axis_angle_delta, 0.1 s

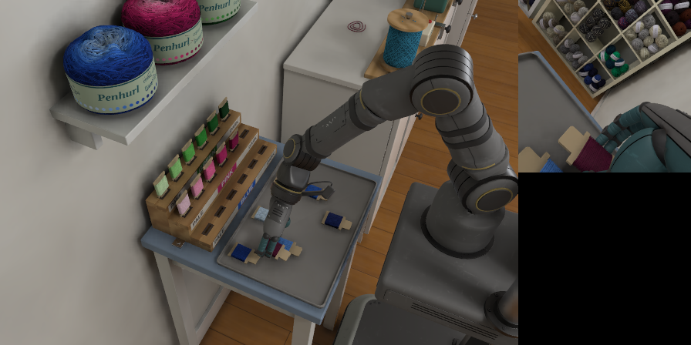R 405 179 47, 11 3 -99, 5 100 4, 30, tips 13 18 104, 17 60 105, 4 60 105. Base. Camera 184 726 922, 28 -61 -74, -91 -42 0

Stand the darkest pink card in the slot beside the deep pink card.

position: 2.5 -4.9 3.0; rotation: -0.06 -0.99 -0.11 11.8; gripper: 1.5; thumb: 0.0 1.0 -0.2; index: 0.0 -0.6 -0.1; middle: 0.0 -0.4 -0.1
base: 0.0 0.0 0.0
